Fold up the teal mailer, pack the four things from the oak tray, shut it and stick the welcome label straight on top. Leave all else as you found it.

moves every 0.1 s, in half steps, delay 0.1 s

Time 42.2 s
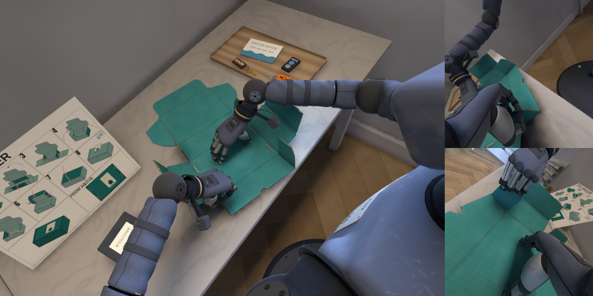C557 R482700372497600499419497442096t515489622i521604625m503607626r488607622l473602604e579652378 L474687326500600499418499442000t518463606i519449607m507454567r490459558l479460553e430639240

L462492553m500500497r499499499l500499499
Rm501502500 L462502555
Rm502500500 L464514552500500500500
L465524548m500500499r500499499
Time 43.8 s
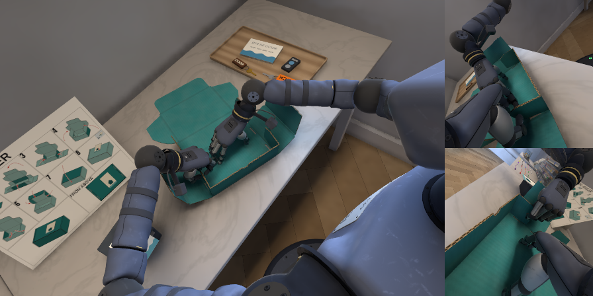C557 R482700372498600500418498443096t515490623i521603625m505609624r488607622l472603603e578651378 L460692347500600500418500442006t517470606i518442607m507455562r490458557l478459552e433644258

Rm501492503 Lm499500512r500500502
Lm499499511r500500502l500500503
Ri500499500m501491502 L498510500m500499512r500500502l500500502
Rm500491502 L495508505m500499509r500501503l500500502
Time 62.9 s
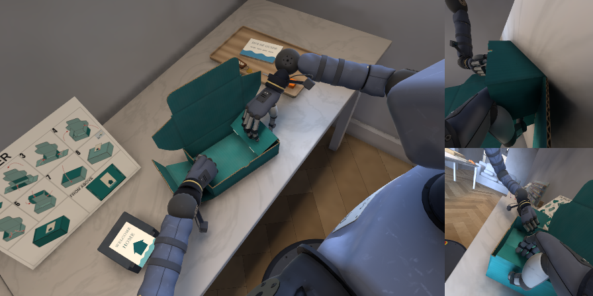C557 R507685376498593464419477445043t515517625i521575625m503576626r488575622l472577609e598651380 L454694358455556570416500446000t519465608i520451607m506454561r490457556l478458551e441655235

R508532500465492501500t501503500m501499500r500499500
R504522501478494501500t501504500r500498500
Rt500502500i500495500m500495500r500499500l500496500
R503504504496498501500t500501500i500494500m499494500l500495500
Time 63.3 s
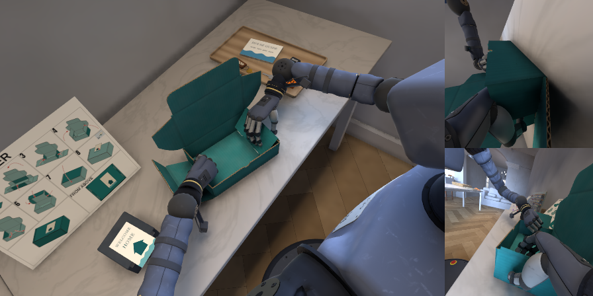C557 R509691375500583444422465448042t515518625i521574626m505575626r488576622l472577609e592654378 L454694358455556570416500446000t519465608i520451607m506454561r490457556l478458551e441655235

R505504505496498501500i500494500m499499500l500495500
R507506505496498499500t500501500i500499500m500498499l500494500
R507506505496500499500t501517497i500492498m500494498r500498499l500495500
R509504506t502532491i500484495m501490497r500496499l500498500
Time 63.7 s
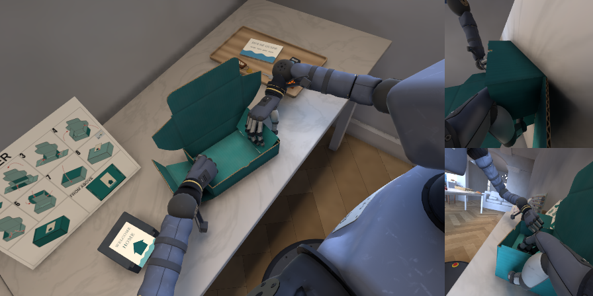C557 R510691375501581442423463448038t515518625i521570626m504573626r488575622l472572609e591654378 L454694357455556570416500446000t519465608i520451607m506454561r490457556l478458551e441655235

R510506508t504540484i499478492m501488496r500494499l501497500
R506504507t503533485m500490496l501497500
Rt503533486i499476492m500487496r500496500
R501500506i500476491r500496500l500498500
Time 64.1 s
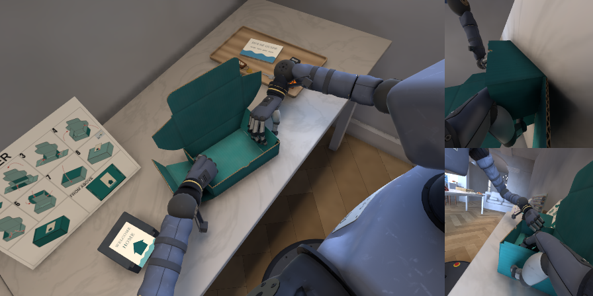C557 R511692376501581442424463447020t516531623i520566625m504567624r488570621l472568609e592654378 L454694358455556570416500446000t519465608i520451607m506454561r490457556l478458551e441654235

R501500506496502499500t503532485i500475491m501488496l500498499
Rt503534484i500475490m501488496r500496499l500498499
Rr500497499l501498500
R499508504
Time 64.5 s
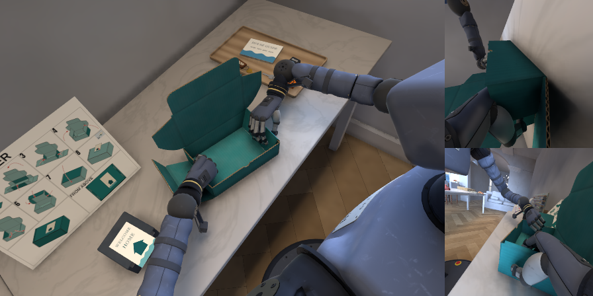C557 R512692376502581442424464446013t515533622i517560624m504561624r488566621l472564609e592654378 L454694357455556570416500446000t519465608i520451607m506454561r490457556l478458551e441654235

R500516502t505534484i504478491m500492497r500498500
R500524502l500498500
R502532502
R502538500i503481492r500498500
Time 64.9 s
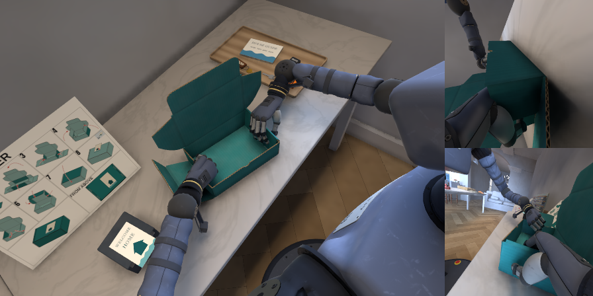C557 R512693376501582443425463446008t516535622i517558624m504558623r488563620l472564609e592654377 L454694357455556570416500446000t519465608i520451607m506454561r490457556l478458551e441654236

R504544497
R503544495r500498500l501498500
Rr500498500
hold
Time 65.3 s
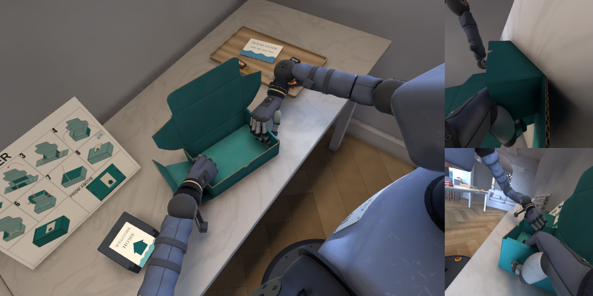C557 R512694377501584445426463443003t519538621i521556624m504554622r488561620l472563609e591654378 L454694357455556570416500446000t519465608i520451607m506454561r490457556l478458551e441654236

Rr500498500l501498499
Rt500527487i499485493m500498499
R505546493t499520492i499489495m501500500l501499500
R505550493t498515495i500491497m500501501l501500500
R505550493t498512496i500493497m500502501r500501501
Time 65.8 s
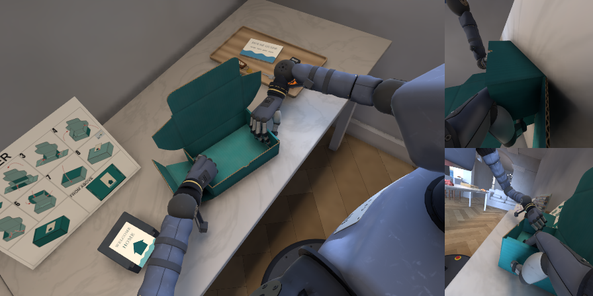C557 R512694377501584446427463443003t520538621i520557624m505555622r488558620l472562609e591654378 L454694357455556570416500446000t519465608i520451607m506454561r490457556l478458551e441654236

Rt497509498i500494498
Rt496507498i500494498l500501500 Lt502476482i504517485
Rt496507499i500495499m500502501
R505538493t496507499i500496499
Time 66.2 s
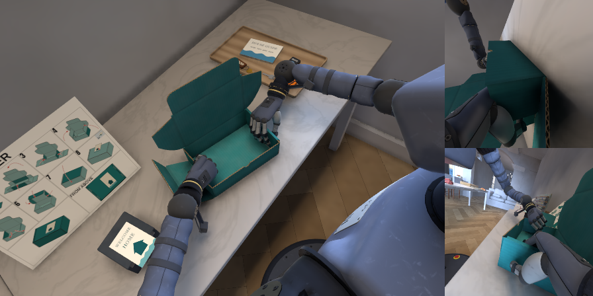C557 R512695377499584446427463443005t521537621i521557624m504557623r488559621l472563609e591654377 L454694357455556570416500446000t519464608i520451607m506454562r490457556l478458551e441655236

R505530495t496506499
R504520497i500497499l501500500e499504496
R504512497
R502504500t497507498
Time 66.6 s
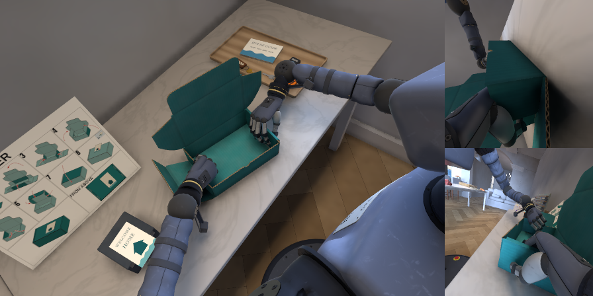C557 R512694377500584445426464444008t519535623i521556624m504558624r488559621l472564609e592654378 L454694357455556570416500446000t519464608i520451607m506454562r490457556l478458551e441655235

R500498502
Ri500498499l501501500
R498502502t500510497i500496499m500499500l500501500
Rt501511497
